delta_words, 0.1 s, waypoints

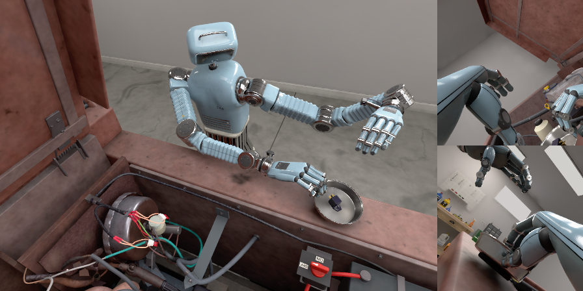R 268 690 510, 56 73 -38, 61 -68 -41, 0, tips 16 78 125, 24 93 127, 6 92 127, -11 98 121, -27 93 106. L 390 547 547, -39 80 -46, 51 60 61, 108, tips 16 -23 127, 25 -156 128, 7 -155 127, -12 -156 123, -28 -156 103. Camera 1633, -5 68 73, 100 8 0

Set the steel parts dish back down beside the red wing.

R down 13 tipaway 1 tipleft 2t500512495i497486493m500492495r500497498l500500500 L left 1 tipnear 1 close 1t500501500i500500500m500500500r500500500l500500500
